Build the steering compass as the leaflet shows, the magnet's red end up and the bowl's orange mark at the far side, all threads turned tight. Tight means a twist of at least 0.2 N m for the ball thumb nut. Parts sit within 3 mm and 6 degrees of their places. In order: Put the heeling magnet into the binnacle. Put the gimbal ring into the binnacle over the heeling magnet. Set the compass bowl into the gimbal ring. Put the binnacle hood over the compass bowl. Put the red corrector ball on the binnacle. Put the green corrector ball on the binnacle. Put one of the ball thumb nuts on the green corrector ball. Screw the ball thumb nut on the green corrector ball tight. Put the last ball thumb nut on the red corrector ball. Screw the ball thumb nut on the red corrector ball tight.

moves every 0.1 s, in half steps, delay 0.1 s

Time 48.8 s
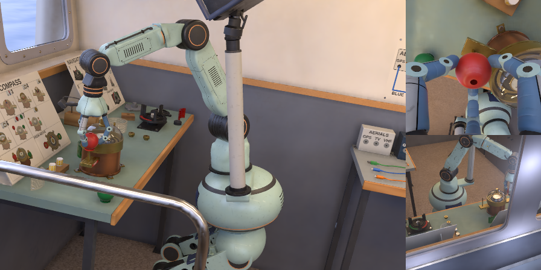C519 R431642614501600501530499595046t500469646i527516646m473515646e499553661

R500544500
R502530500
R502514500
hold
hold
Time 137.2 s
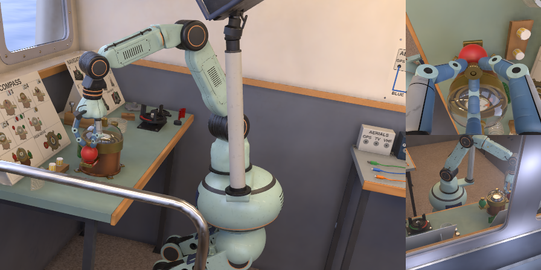C519 R431642614501600501431500572022t500481646i517507646m484510646e498554661

R500500500500498500500
Ri484498493
hold
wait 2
R500500500500502500500t500513494i482495491m512488492
R500500500500506500500t500521489i473489483m522483484
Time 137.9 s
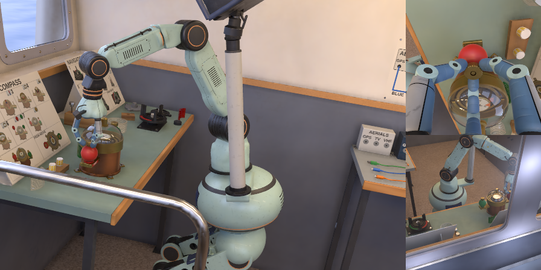C519 R431642614501600501431500573021t500481646i516509646m484509646e498554660

R500500500500518500500t500525485i468486478m527481479
R500500502500528500500
R500498502500534500500m527480479
R500498502500536500500m526480479
R500498500500536500500i468487478
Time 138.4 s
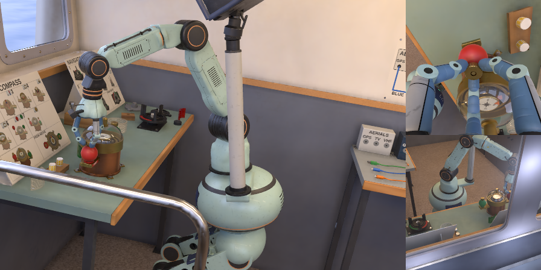C519 R431642614501600501448500586020t500483646i516508646m485510645e498554661

R500498500500532500500
R500498500500520500500
hold
Ri466489478m524477479
hold
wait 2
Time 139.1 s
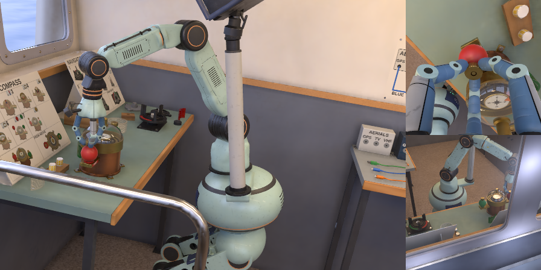C519 R431642614502600501464500593020t500483646i517507646m486511645e498554661

R500498502
Rt501524486i466490478m524476479
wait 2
R500496502500512500500
R500496502500522500500
Rt501524486i465491478m523476479
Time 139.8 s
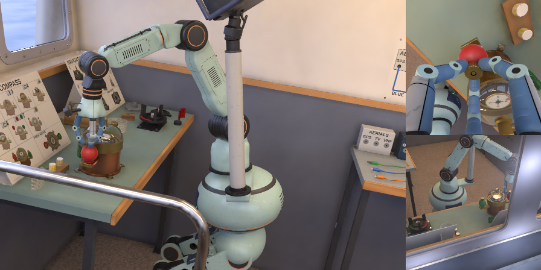C519 R431642614502600500469500595020t500483646i516507646m485510645e498554661

hold
R500498502500504500500
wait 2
Rt501518490i473490484m521483485
Rt500506497i490498496m507493496
Rt500499500i501501500m499500500
Rt500497500i502502500m497501500
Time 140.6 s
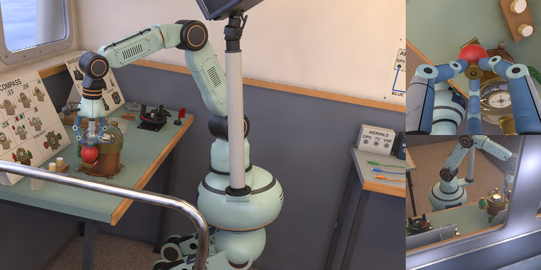C519 R431642614502600500473500596020t500482646i517507646m485511645e498554661

R500498500t500496500i503503500m495502500
Rt500494500i505505500m493503500
Rt500494500i504505500m494502501
Rt500496500
hold
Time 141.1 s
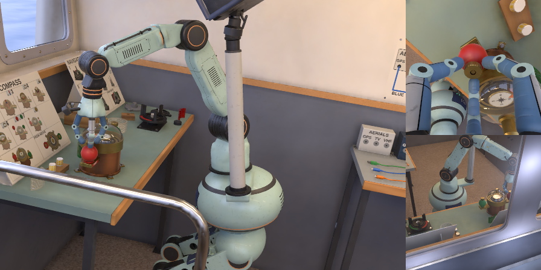C519 R431641614502600500474500597036t500474646i523512646m478513646e498554661

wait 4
R500502500
hold
hold
hold
R500474500t500492500i508504500m492504500
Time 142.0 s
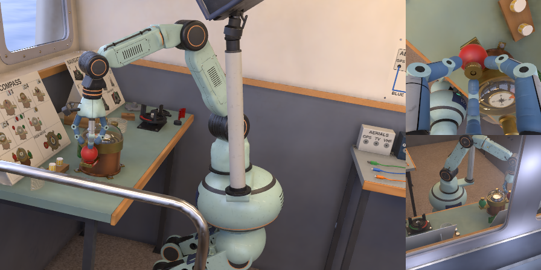C519 R431642614502600500474500597038t500473646i523513646m477513646e498554661

R502446500
R508428504
R518422510
R534422519502500500500
R549426527
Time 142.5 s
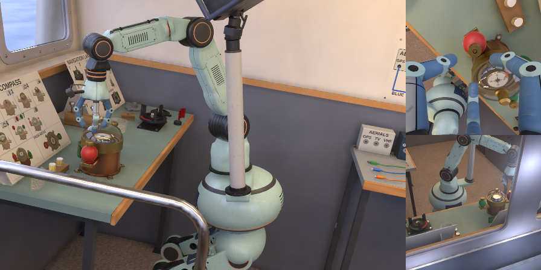C519 R434625616501600500474500597054t500465646i531517646m470517646e502551663

R561434535
R567442537
R557456531
R538470521
R518486512
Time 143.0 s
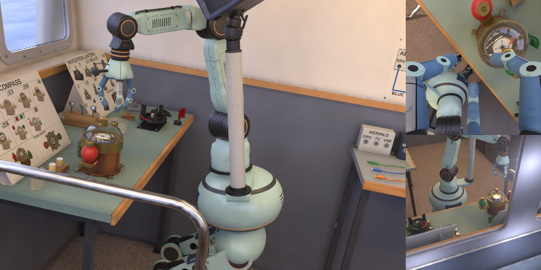C519 R449610624501600501474500597055t500465646i531517646m469517646e517544674

R506496504
R500500500
R500500500500500500500
hold
R500500500
